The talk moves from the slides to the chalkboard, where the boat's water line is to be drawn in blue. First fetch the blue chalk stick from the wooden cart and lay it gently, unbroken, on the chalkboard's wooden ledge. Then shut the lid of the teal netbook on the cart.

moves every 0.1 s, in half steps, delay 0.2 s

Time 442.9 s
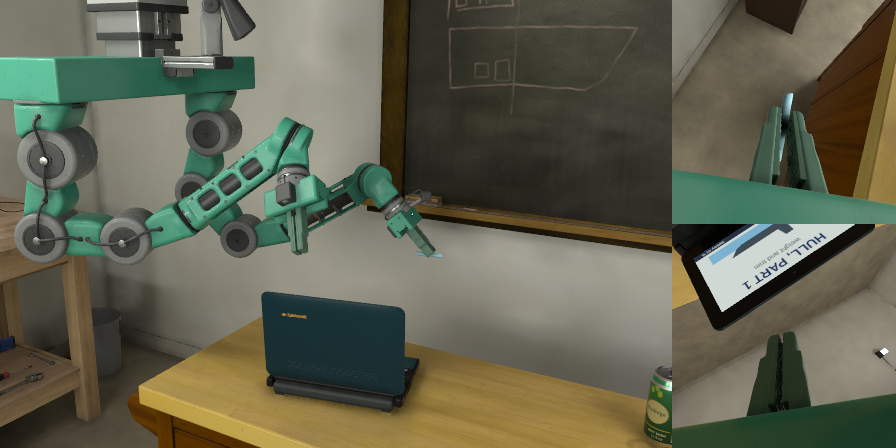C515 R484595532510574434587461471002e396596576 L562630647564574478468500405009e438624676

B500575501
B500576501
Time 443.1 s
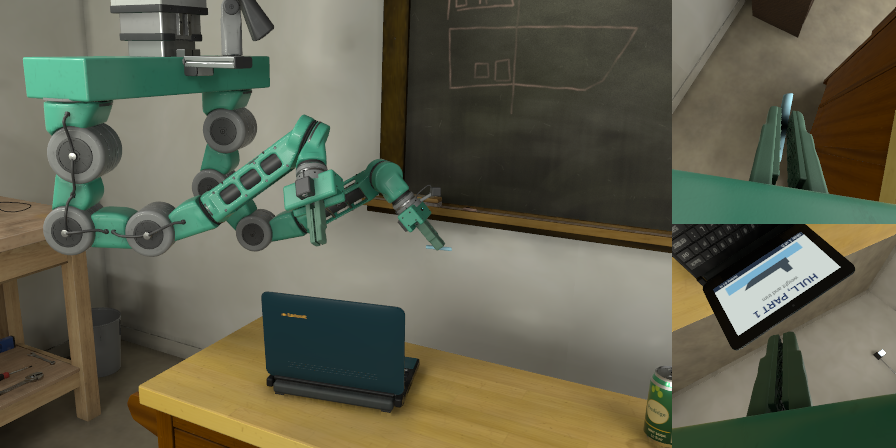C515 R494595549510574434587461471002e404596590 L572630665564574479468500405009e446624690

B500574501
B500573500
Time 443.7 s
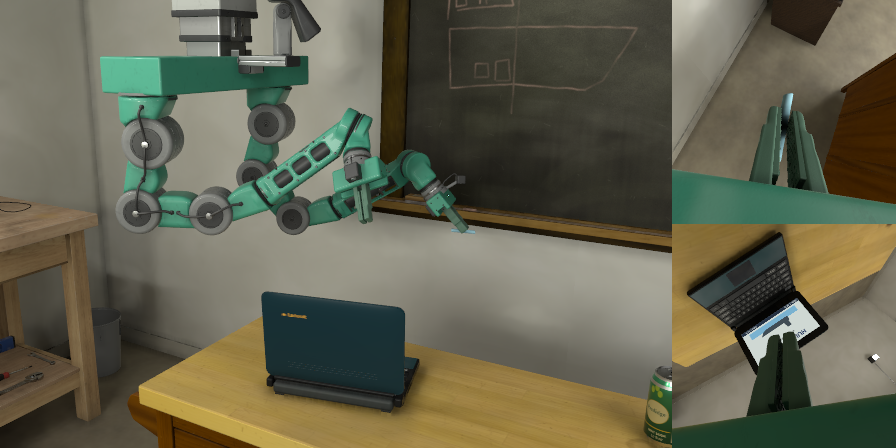C515 R518595591511574434587461471002e428596632 L596630706564574479468500405009e470624732

B500563501
B500560501
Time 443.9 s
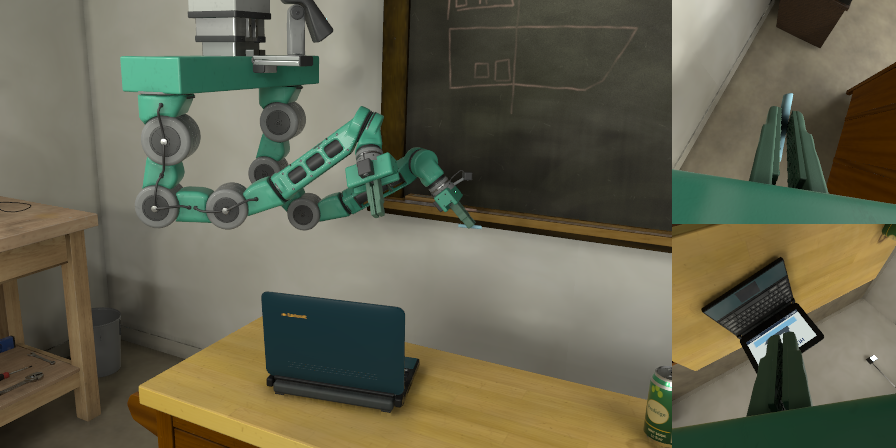C515 R525595603511574434587461471002e435596644 L603630719564574479468500405009e477624745

B500555500
B500551500
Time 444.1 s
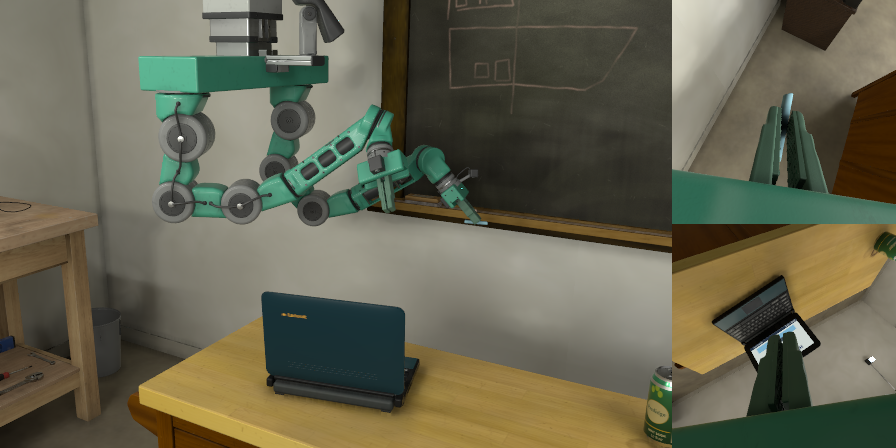C515 R532595616511574434588461471002e442596656 L610630731564574479468500405009e484624757

B500547500
B500543500
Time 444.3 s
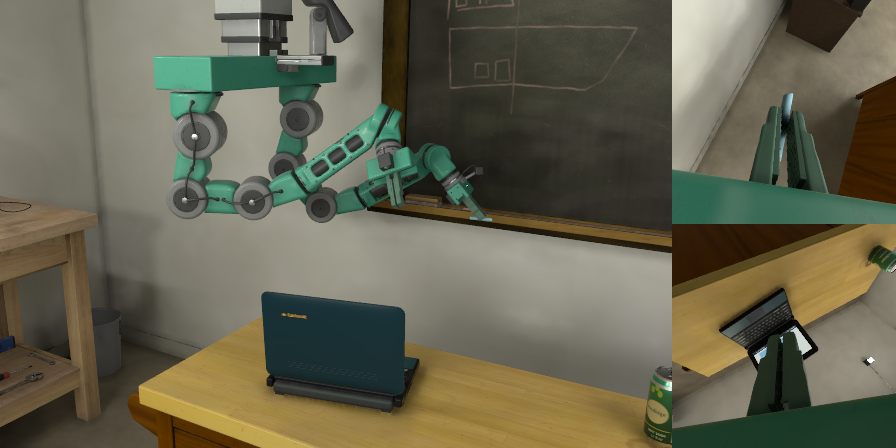C515 R537595626511574434588461471002e448596667 L616630741564574479468500405009e490624767

B500538500
B500533500
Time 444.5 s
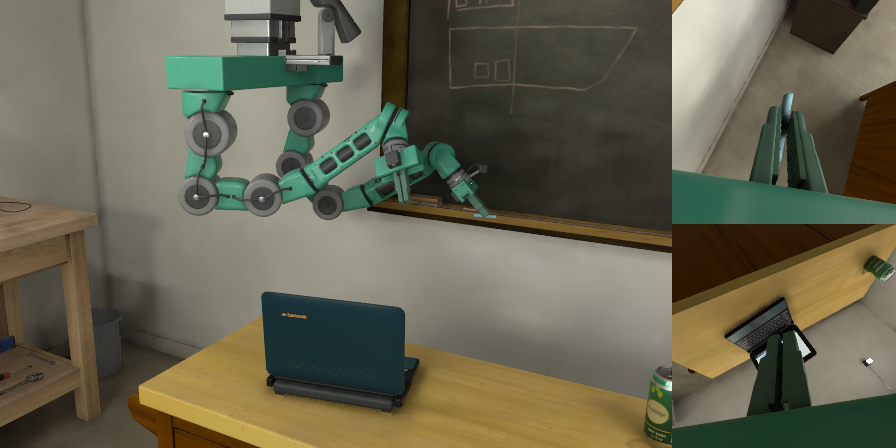C515 R542595634511574434588461471002e453596676 L620630750564574479468500405009e495624776

B500527500
B500522500
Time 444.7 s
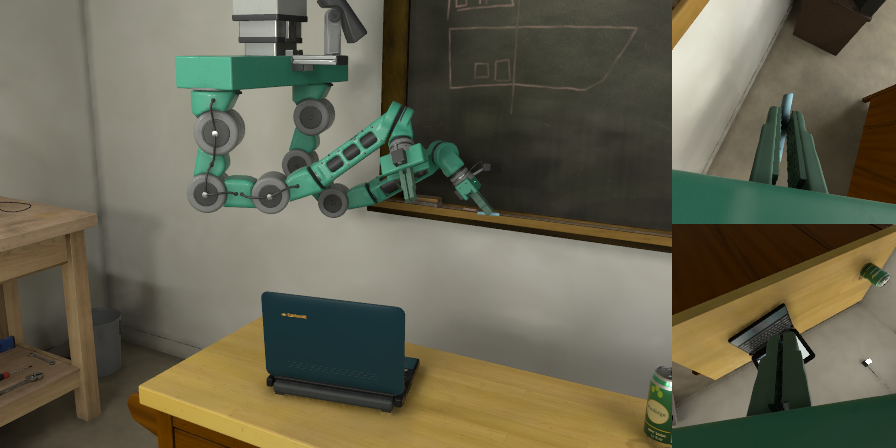C515 R546595641511574434588461471002e457596683 L624630757564574479468500405009e499624784

B500516501
B500510500
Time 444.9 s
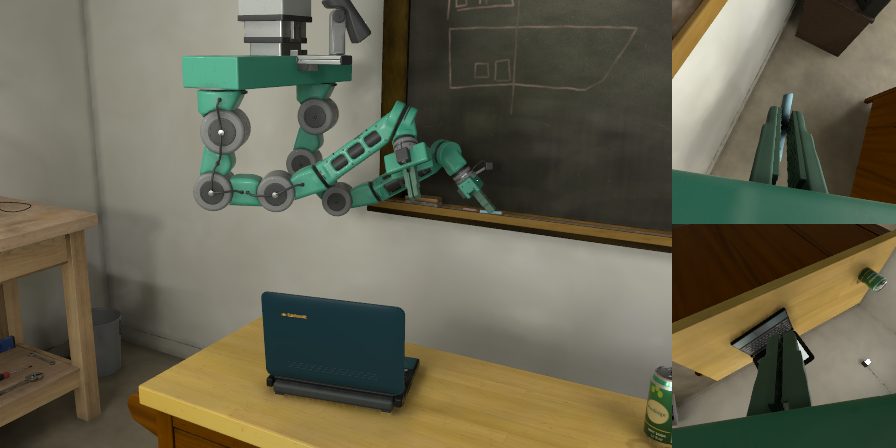C515 R549595646511574434588461471002e460596689 L627630761564574479468500405009e502624789

hold
hold
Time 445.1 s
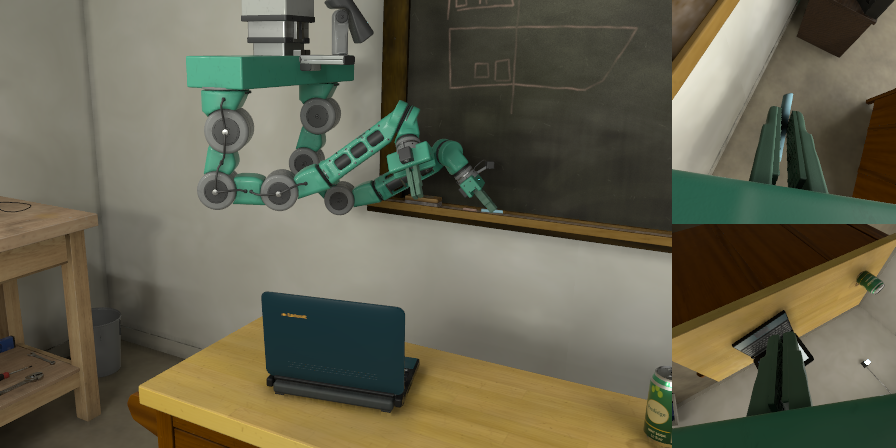C515 R551595649511574434588461471002e462596692 L629630764564574479468500405009e504624792

hold
hold
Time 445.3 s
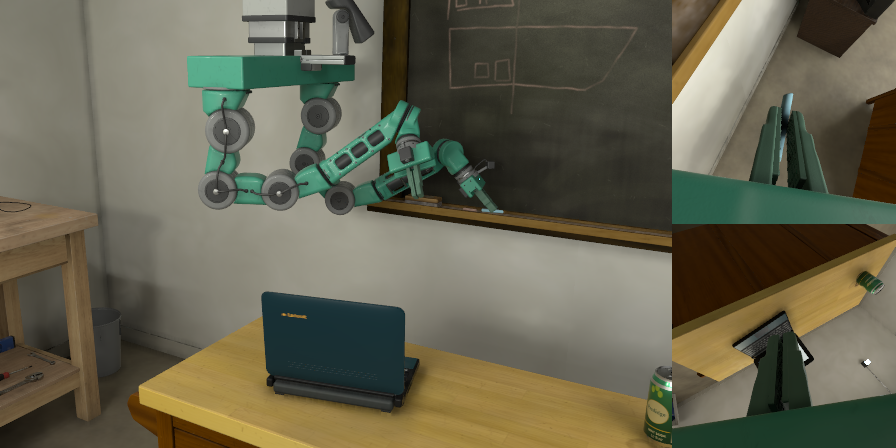C515 R551595649511574434588461471002e462596693 L629630764564574479468500405009e504624793

hold
R496500491500502498500 L509498498502498500500
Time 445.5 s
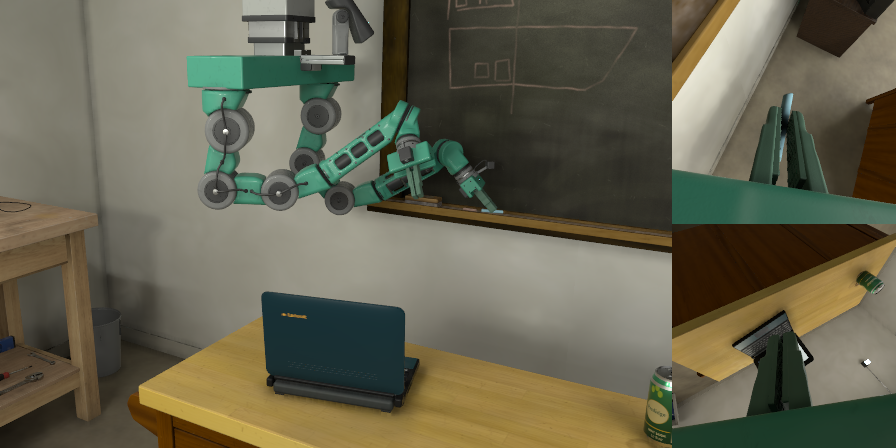C515 R550595649511574434588461471002e462596693 L629630764564574479468500405009e504624793

R491500477501506494500 L521494497504496499500
R481500455502512490500 L543486493507494497500
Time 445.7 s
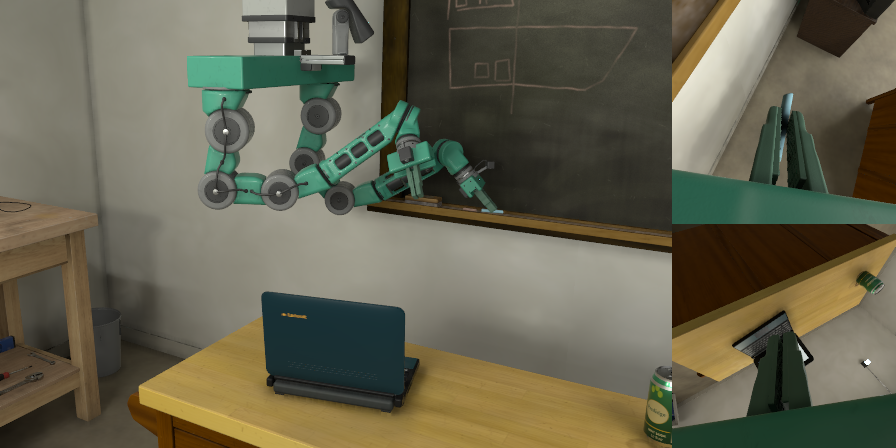C515 R550595649511574434587461471002e462596693 L629630764564574479468500405009e504624793

R473500437502518484500 L561484495511492498500
R465500418502524480500 L581482506513490497500
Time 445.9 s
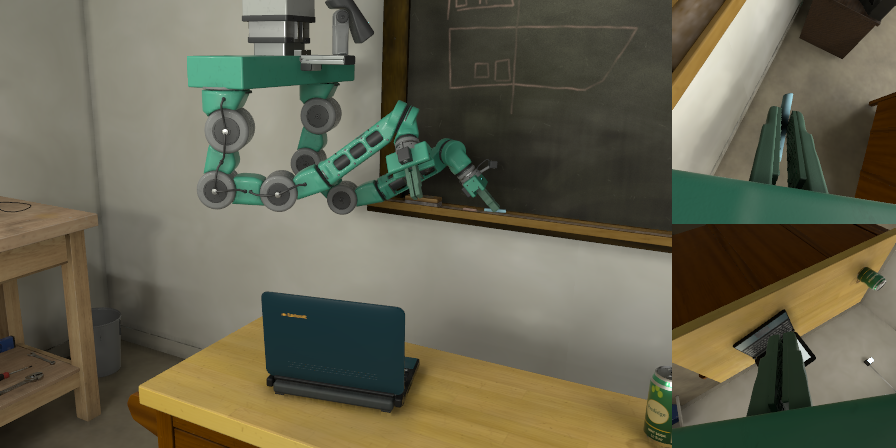C515 R549595646511574434585459468002e462596692 L632629764564574481470502405009e506623792

R459502409503528476500 L591484522513488495500
R456502404503528476500 L591490543513488497500
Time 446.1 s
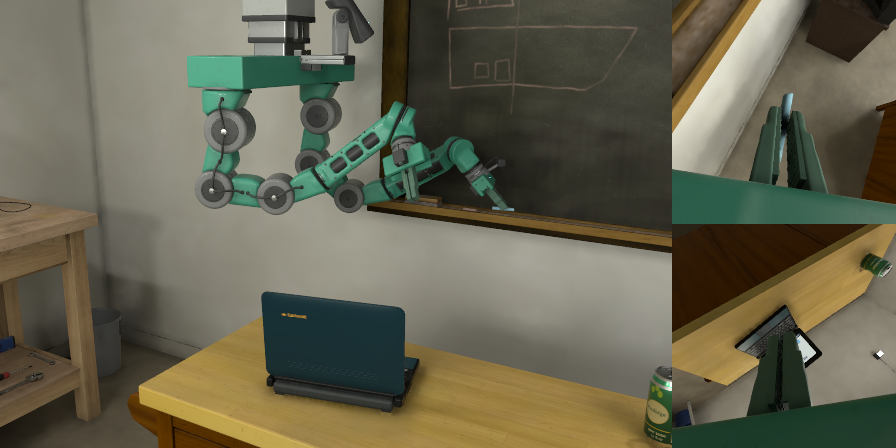C515 R547595640511574434582456464002e461598690 L637628763565574485472505404009e512621791

R456500402503528476500 L585496558511490498500
R461498409503526478500 L572502565509494498500
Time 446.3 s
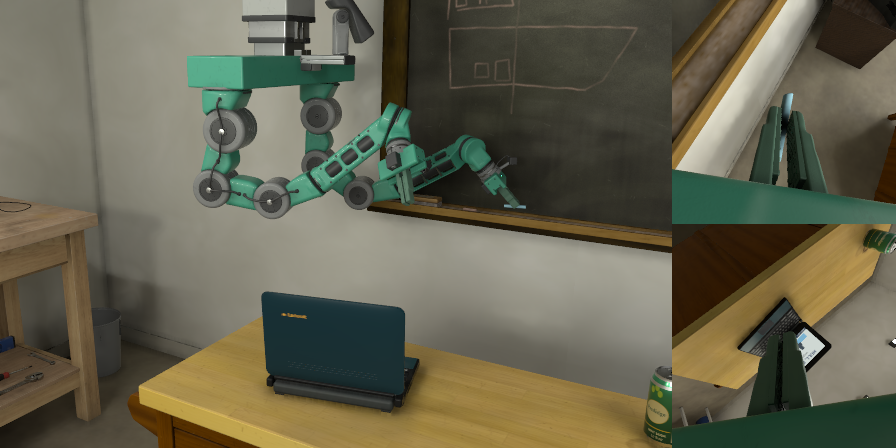C515 R541595628510574434571448453002e459600688 L649626766567574493477511403009e520618789

R463500418503524478500 L555508566505496497500
R470500432504520482500 L540510558502498498500
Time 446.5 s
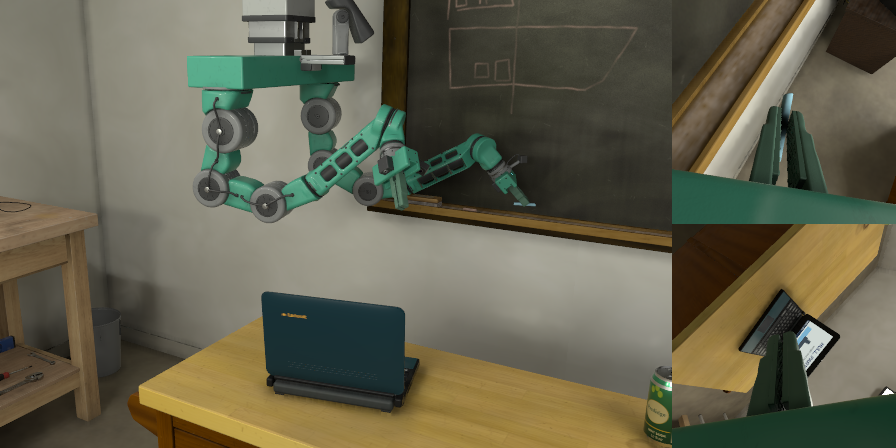C515 R537595618510574434561443446002e458603685 L658625773567574498480515403009e527615789

R477500448503516488500 L528508549502498498500
R485500464500510492500 L519506533
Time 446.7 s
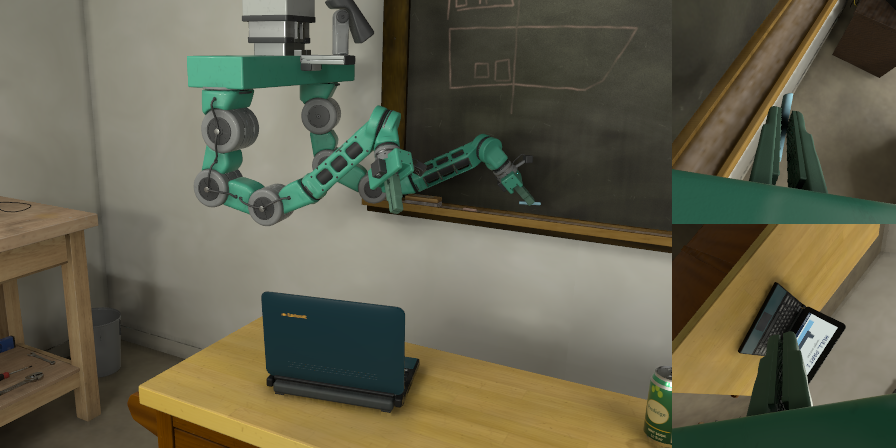C515 R534595611510574434554440441002e457604682 L662626778568574499481516403009e531613790

R488502479499506494500 L510504521
R494500490 L504504509
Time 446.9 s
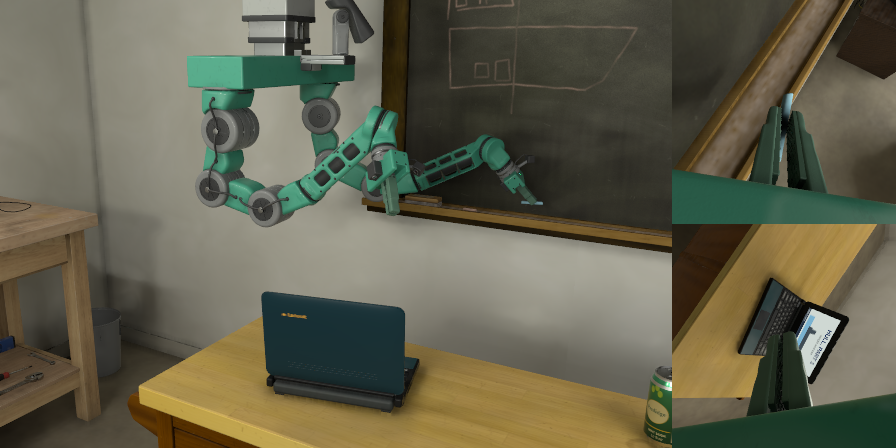C515 R531595604510575434546438437002e457604680 L666627784568573500482517403009e533612792

R499498496500502500500
hold
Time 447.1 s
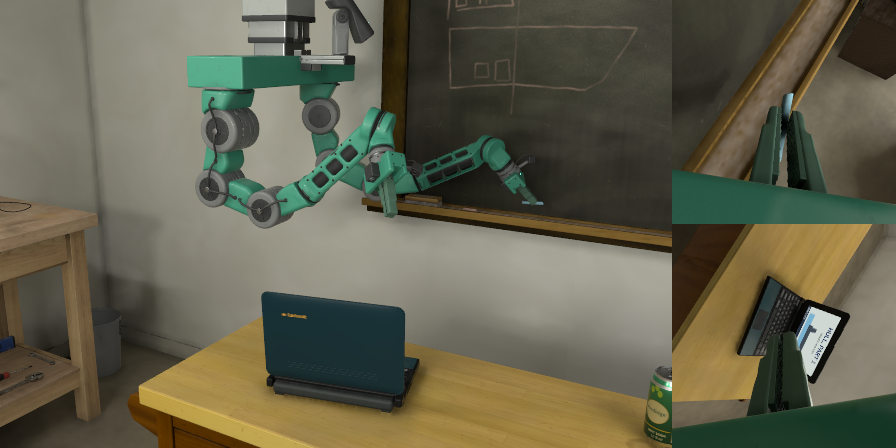C515 R530595603510574434544437436002e457605679 L667627786568573500482517403009e534612792

hold
L503502505
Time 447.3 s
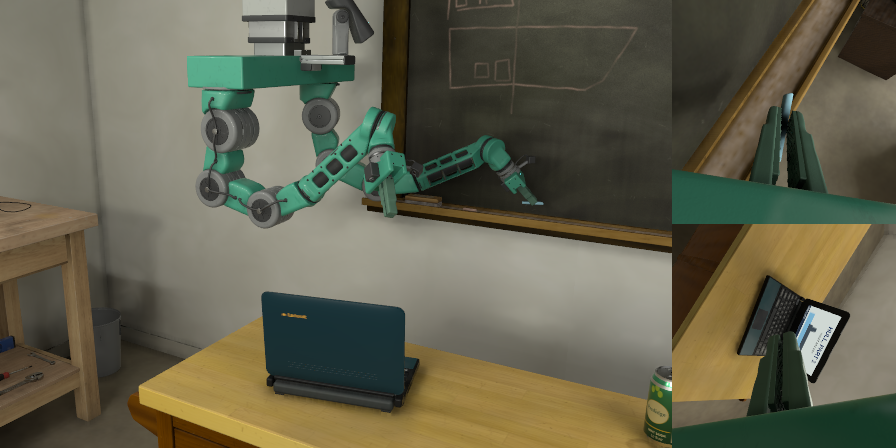C515 R530595602510574434544437436002e457605679 L667628786568573500482517403009e534612792

L504504509
L508510518
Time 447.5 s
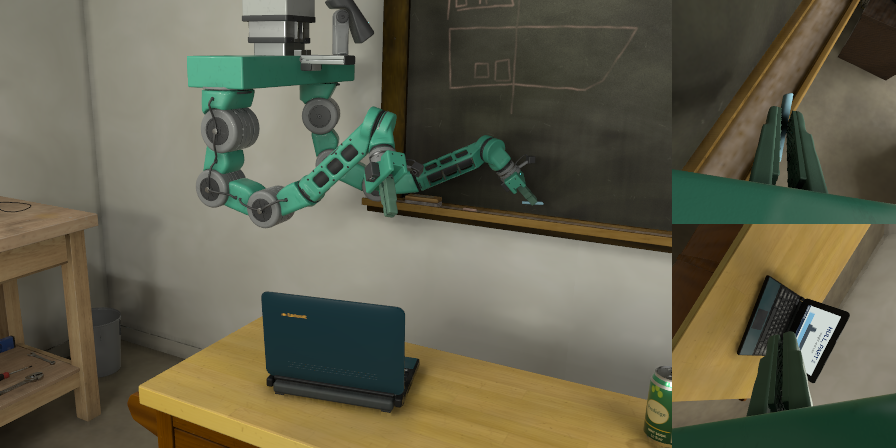C515 R530595602510574434544437436002e457605679 L667628786568573500482517403009e534612792

L513516525
L515524532
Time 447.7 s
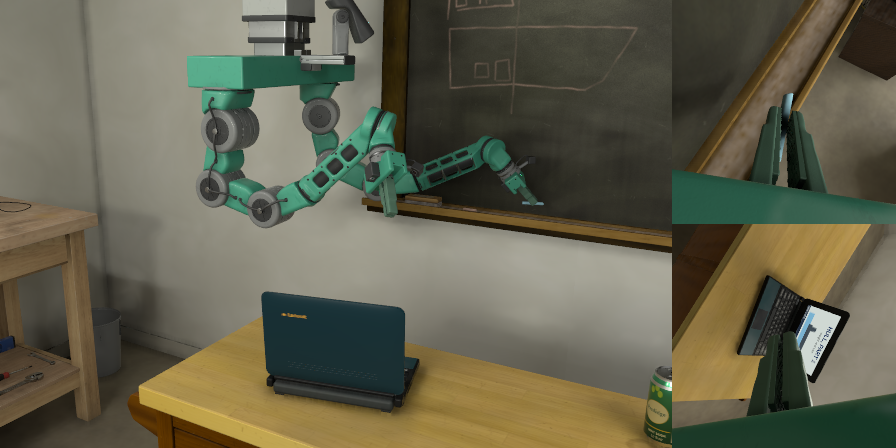C515 R530595603510574434544437436002e457605679 L667628787568573500482517403009e534612793

L515530532
L511536525
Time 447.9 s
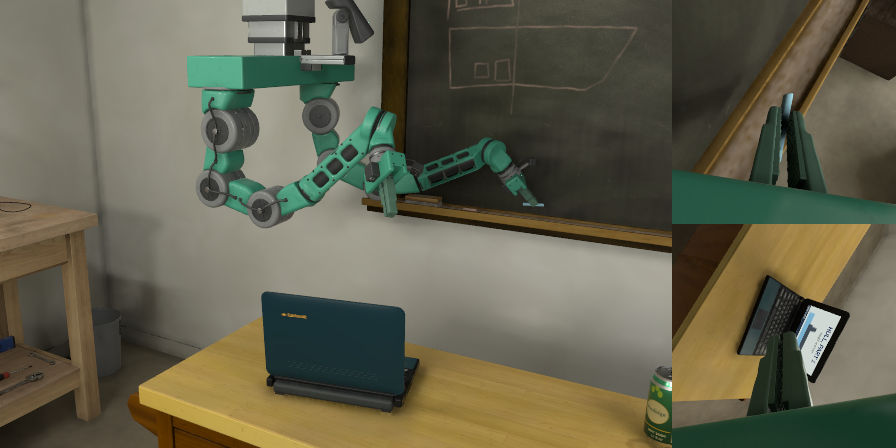C515 R530595603510574434544437436002e457605679 L669630790568573500482517403009e535612794

L509534516500498498500
L504530509
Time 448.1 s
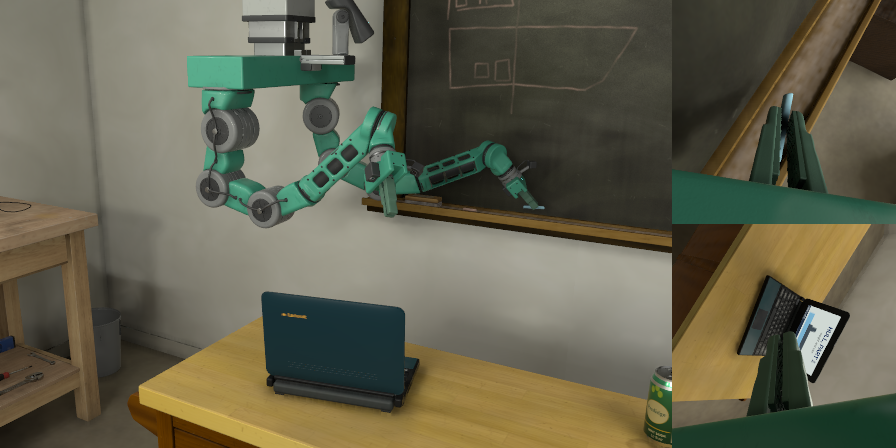C515 R530595603510574434544437436002e457605679 L670634793568573500482517403009e536612795

L502526502
L500520500
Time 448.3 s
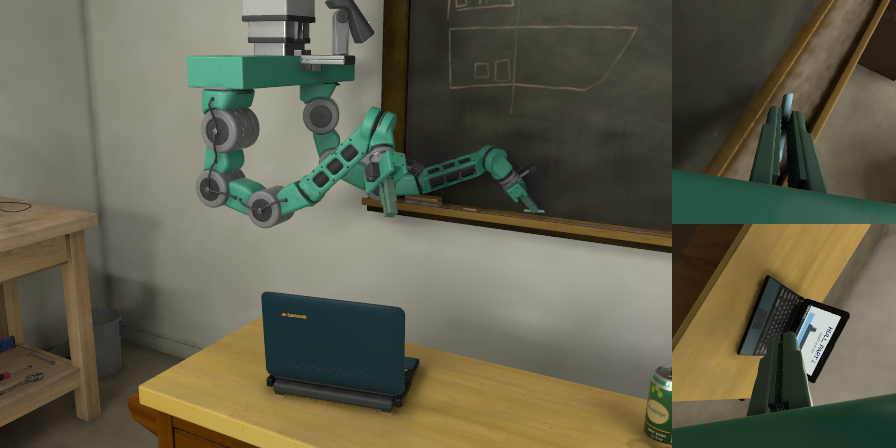C515 R530595603510574434544437436002e457605679 L671637795568573501483517403009e536612795

L500516500
L500512500
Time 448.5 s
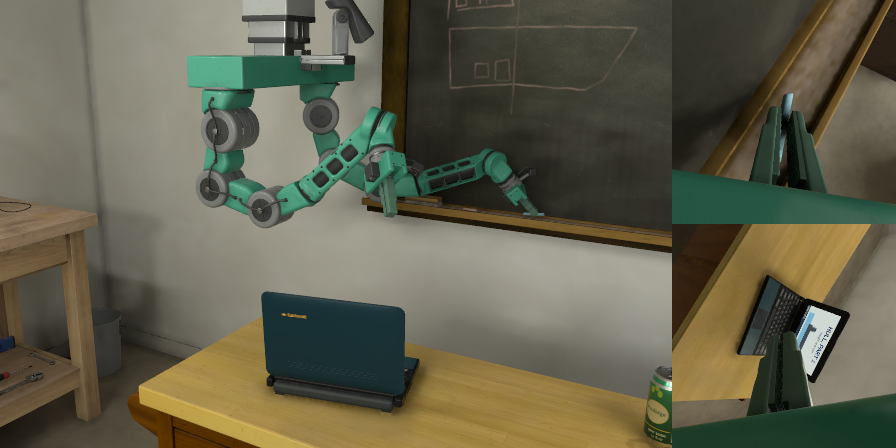C515 R530595603510574434544437436002e457605679 L671640795568573501483517403009e535613795

L500508500
L500504500
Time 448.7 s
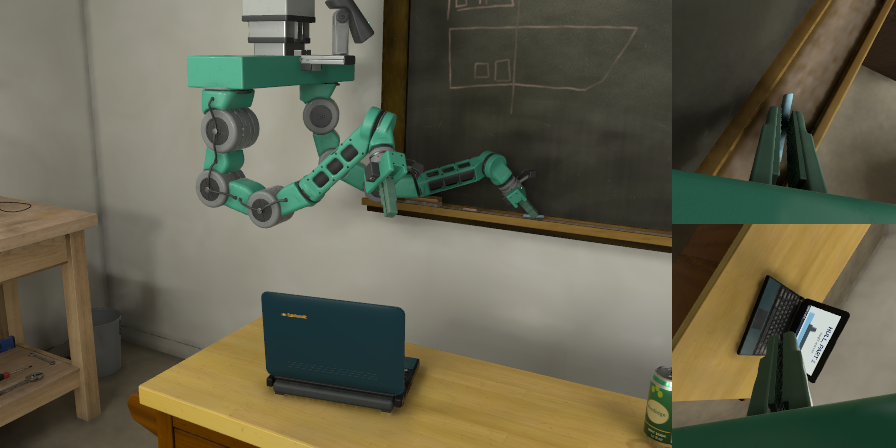C515 R530595603510574434544437436002e457605679 L671642795568573501483517403009e535613795

hold
L500502500
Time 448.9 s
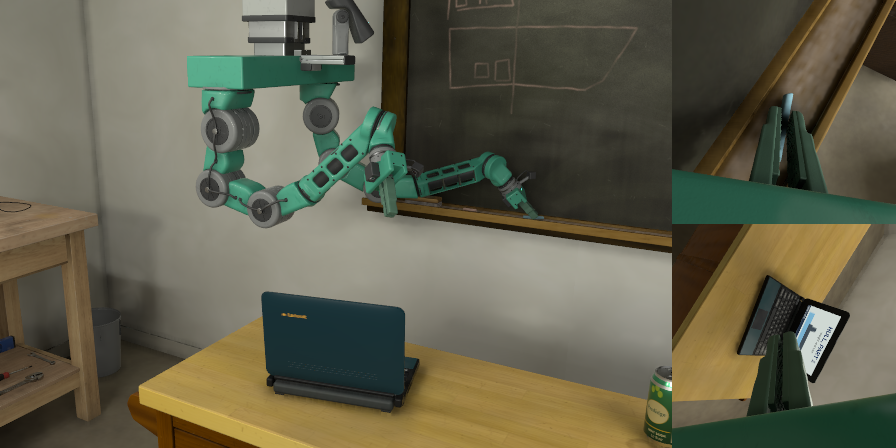C515 R530595603510574434544437436002e457605679 L671642795569573501483517403009e535614795

hold
hold
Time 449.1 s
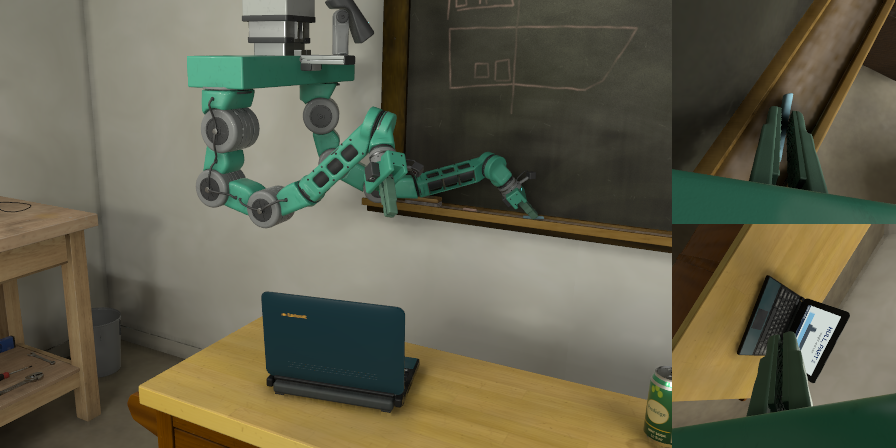C515 R530595603510574434544437436002e457605679 L671642795569573501483517403009e535614795

L500502500500500502509
hold
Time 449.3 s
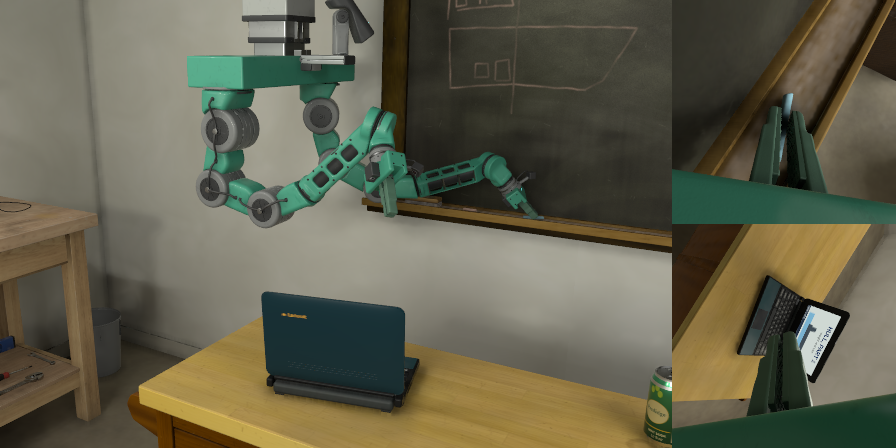C515 R530595603510574434544437436002e457605679 L671642795569573501483517403009e535614795

hold
hold
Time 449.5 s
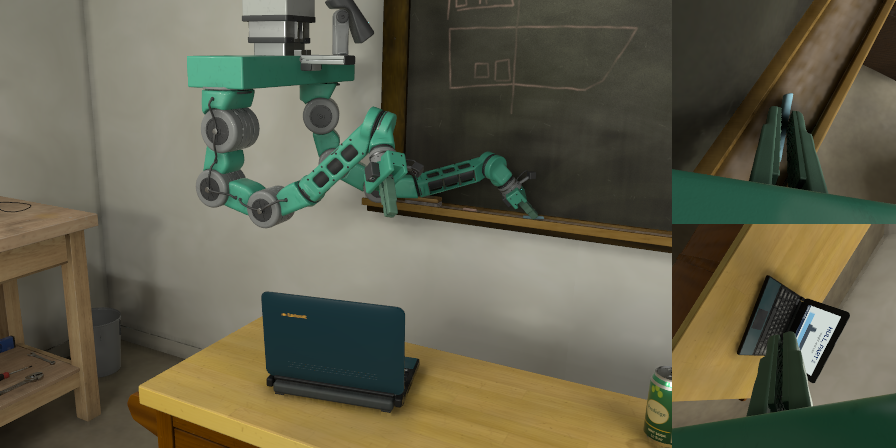C515 R530595603510574434544437436002e457605679 L671642795568573501483517403009e535614795

hold
L498506498
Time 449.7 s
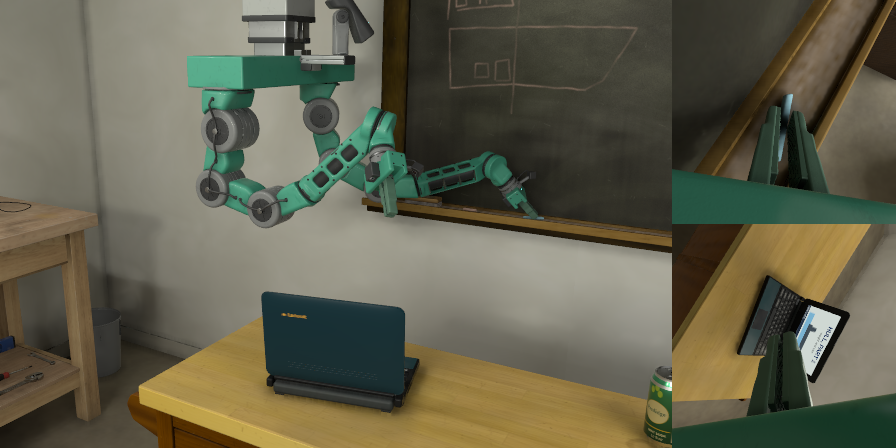C515 R530595603510574434544437436002e457605679 L671642795568573501483517403014e535613795

R498500498500502498500 L497502497
R496500491501504496500 L495496495
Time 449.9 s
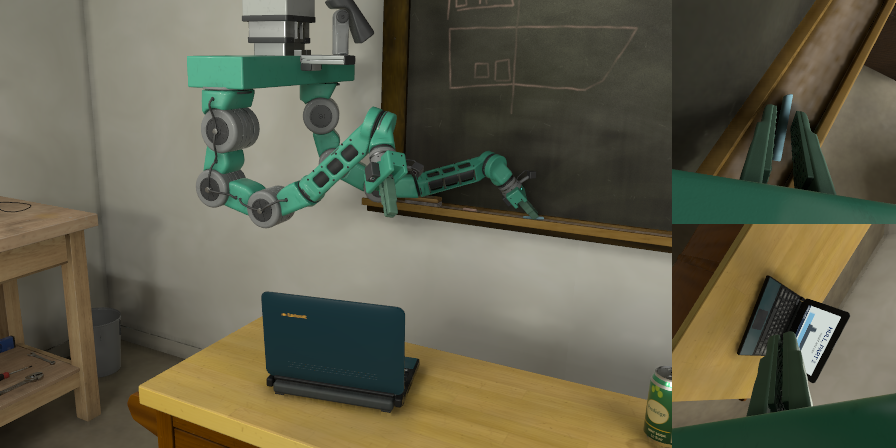C515 R530595603510574434544437436002e457605679 L671642795568573501483517403017e535613795

R490502479502508492500 L491482494
R487502466503514488500 L489464493
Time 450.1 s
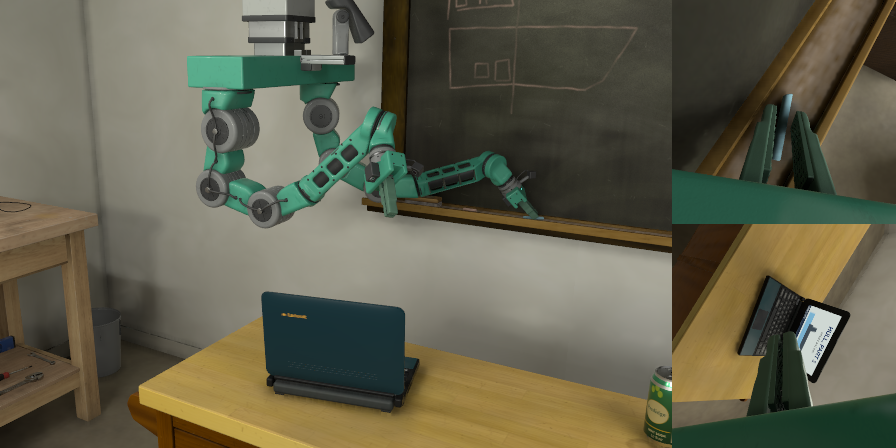C515 R530595602510574434543437435002e457605679 L671642795568573501483517403018e535613795

R482502453503520484500 L483448486
R478502442503526478500 L469440475498498500500
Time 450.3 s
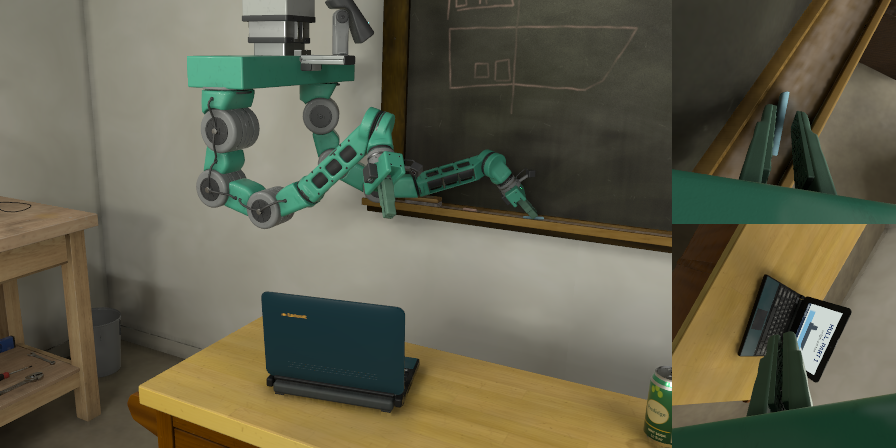C515 R529595600510575434538436433002e457605678 L670639794568573501483517403018e535614795

R475504437503528476500 L454436465494494499540
R475504437503528476500 L444438457492490500540
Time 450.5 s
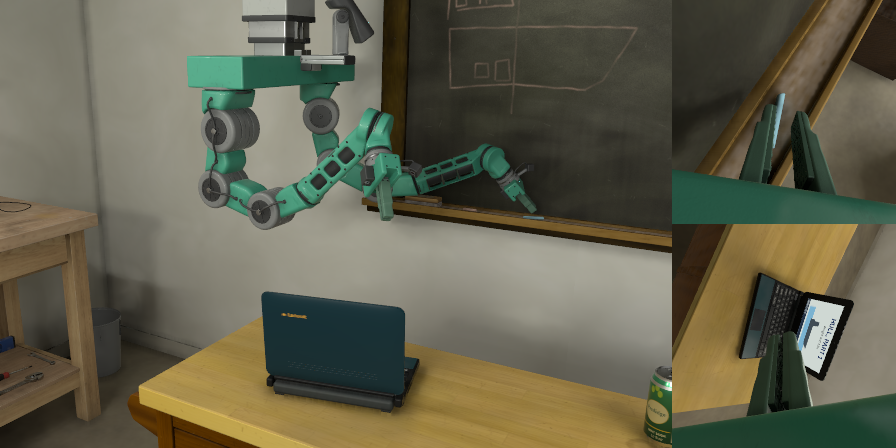C515 R528595596509575434531435431002e457605676 L669635793568573501483517403018e534613795

R473502437503528476500 L436440447490488500540
R473504437503530476500 L431444440488488499540
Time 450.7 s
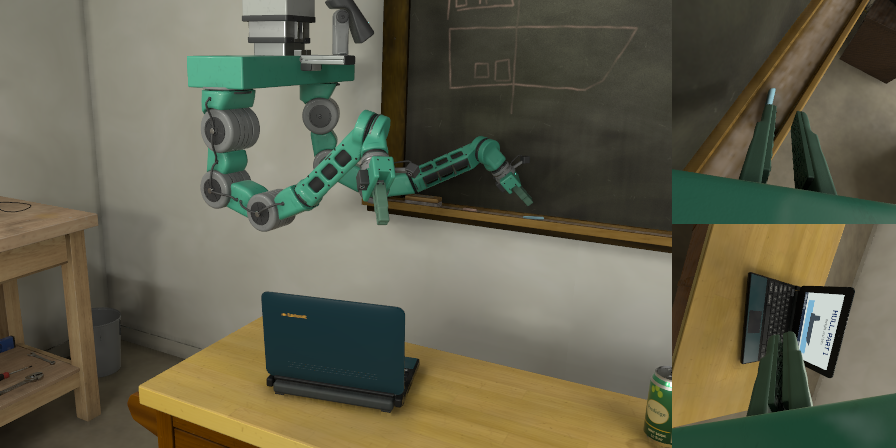C515 R524596587509575434515434426002e458606674 L662627789569573501486515402018e531614794

R473504437503530476500 L431454442487488501540
R475504437503528476500 L438458447487488501540
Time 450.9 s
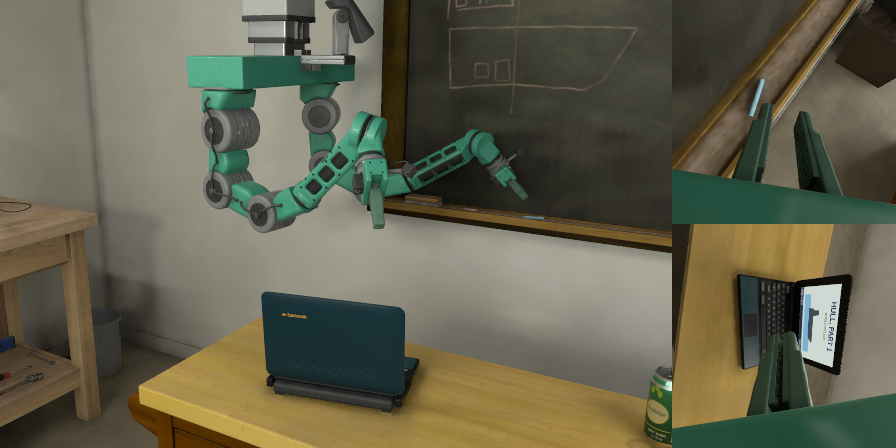C515 R521596580508575435501434425002e458606671 L655620783569572501490511401028e528615792

R476502435503528476500 L447464453490488500540
R475502437503528476500 L455476461492490500540
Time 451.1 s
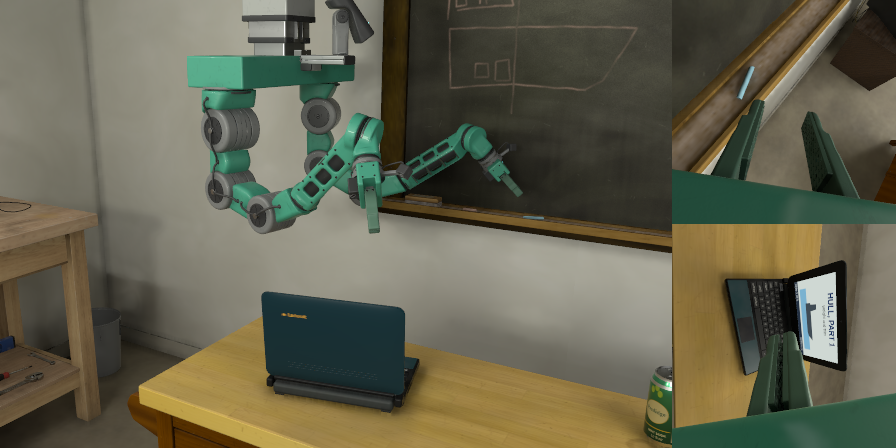C515 R519597574508576435487436424002e458606667 L648616777569572501495506400046e524616790

R475504437503528476500 L468484470494494501540
R475504437503528476500 L478488481496496501536
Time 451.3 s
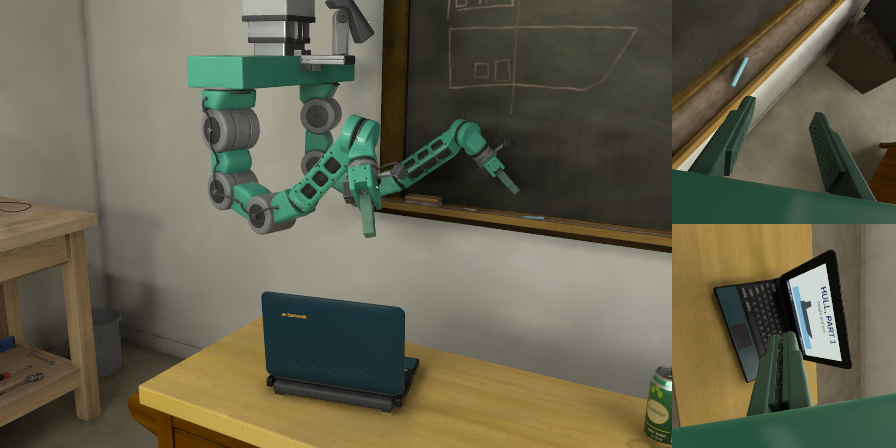C515 R516597567507576435474439425002e458605664 L643612772569572501499503400064e521616789

R476502435505528477500 L488494489
R475502437503528476500
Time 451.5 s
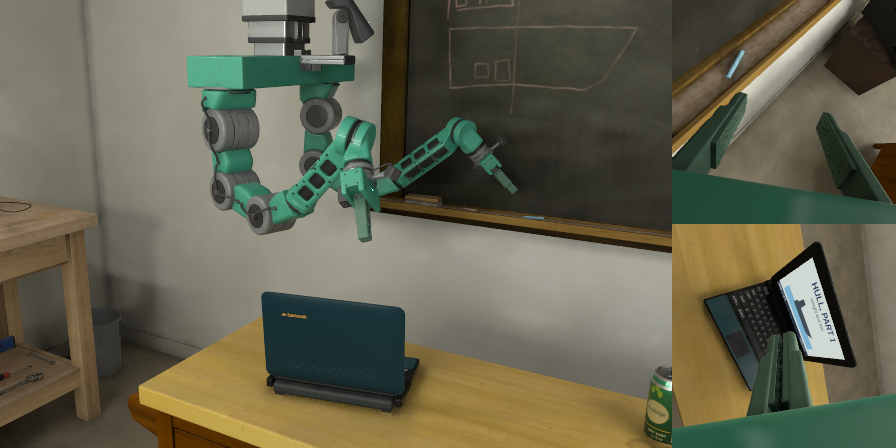C515 R513598560507576436461443428002e458604660 L640611769569572501501501400082e519617788

R475504437503528476500
R475506437503528476500
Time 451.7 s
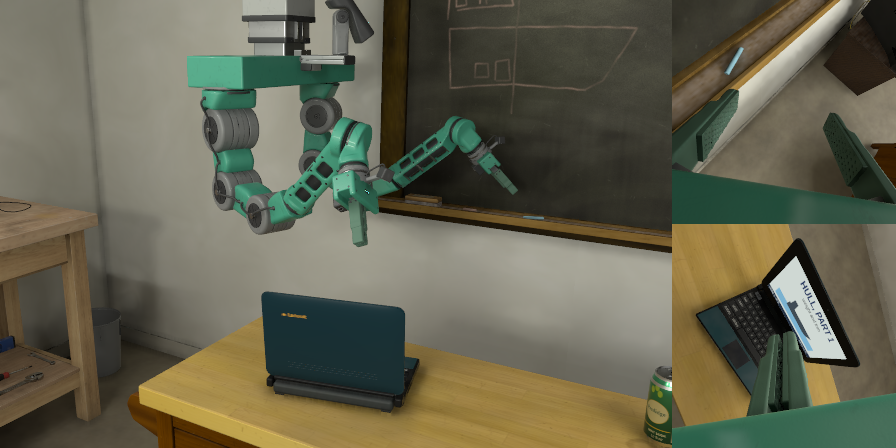C515 R511598553507577437449448431002e459603656 L639610768569572501501500400100e519617788

R476504435503530476500
R475506437503530476500
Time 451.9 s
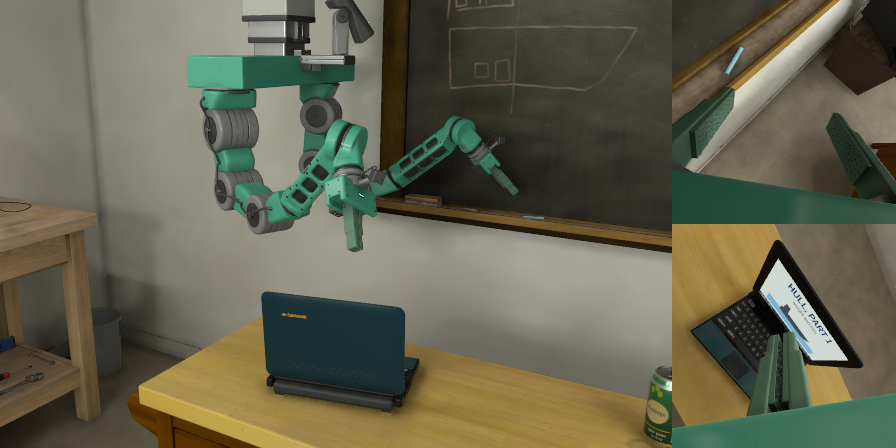C515 R508598547507577437437454437002e458602653 L639610769569572501501500400104e519617788

R475508439503528476500
R475510439503528476500
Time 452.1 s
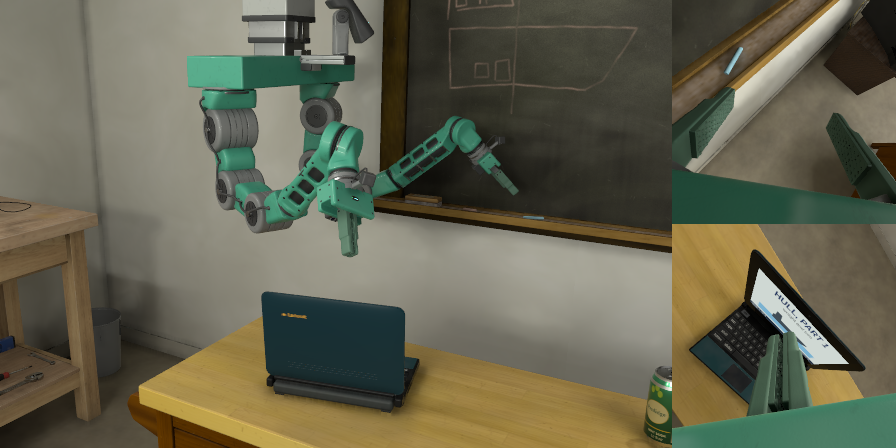C515 R506599540507577437427461444002e458600648 L639610768569572501501500400104e519617788

R475512437503528476500
R477514438503528476500
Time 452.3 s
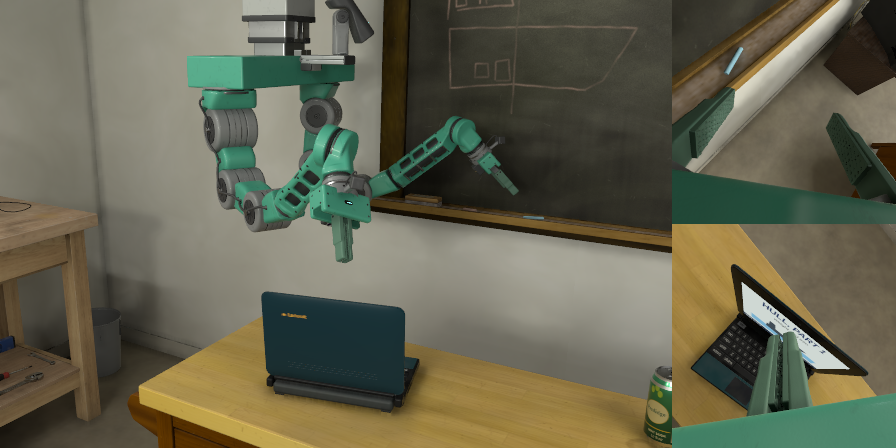C515 R503600533507578438418469451002e458599645 L639610768569572501501500400104e519617788

R477518439503528476500
R476522441503528476500
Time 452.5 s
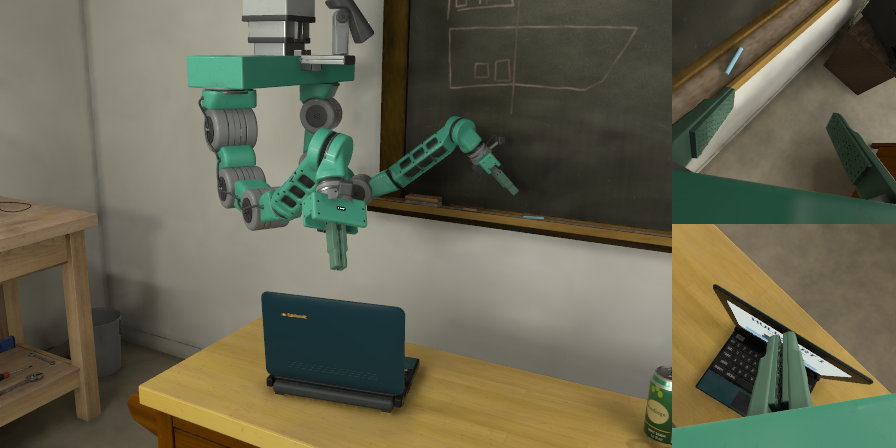C515 R500601526507578438411477460002e457597641 L639610768569572501501500400104e519617788

R478530444503528478500
R481540449502526480500
